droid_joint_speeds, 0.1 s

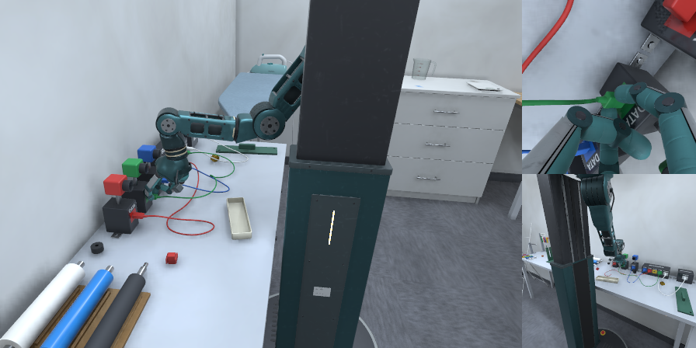R joints -105 29 69 2 -107 18, -36 502 51, 4 52 -85, 3 85 52, 24, tips 0 29 106, 14 8 152, -14 8 152. Torso joints 730. Base. Camera -932 121 596, 89 7 -45, 10 -99 4

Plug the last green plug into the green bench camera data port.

[-0.02, -0.12, 0.23, 0.00, -0.10, 0.02, 0.94, 0.000, 0.000, 0.000, 0.000, 0.000, 0.000, 0.000, 0.000, 0.000, 0.000, 0.000, 0.000, 0.00]
